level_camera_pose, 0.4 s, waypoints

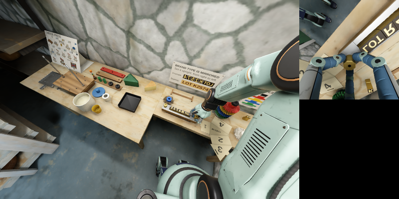R 321 648 268, 0 100 0, 18 0 98, 20, tips 0 -17 146, 16 7 146, -16 11 145. Base. Camera 717, 0 84 54, 100 0 0
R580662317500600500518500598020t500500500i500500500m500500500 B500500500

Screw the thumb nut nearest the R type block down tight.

R581662317500600500591500541006t500507497i485497493m510492495
